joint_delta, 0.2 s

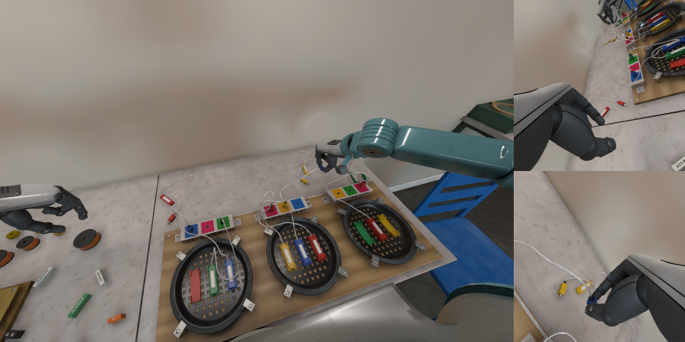R joints 70 77 -73 121 49 -58 40, 488 -351 97, 3 -14 -99, 98 20 0, 1, tips 15 35 124, 16 58 125, 6 44 65. L joints 102 84 -93 112 111 -58 -38, 438 329 169, 0 -1 -100, -50 86 0, 14, tips 15 -26 124, 15 -67 126, 6 -44 74. Torso joints 263. Base. Head -16 48. Camera 161 -22 524, 64 -18 -74, -27 -96 0

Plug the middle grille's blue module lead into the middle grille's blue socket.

R500515512487619565445499t501506498i501495498m500500500 L500500500500500500500499t500500499i501500499m500500500 E501500
